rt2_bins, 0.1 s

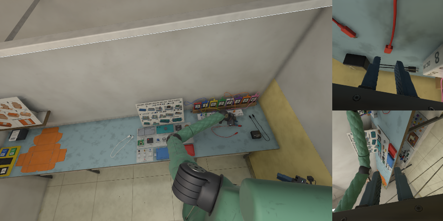R 382 -234 292, 19 88 -43, -21 -39 -90, 24. L 788 55 55, 21 -67 -71, 95 30 0, 27. Base. Camera 3 231 1422, 42 31 -85, 42 -90 -11

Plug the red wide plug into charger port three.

0 128 128 128 128 128 128 199 130 122 122 127 130 128 193 128 128 128
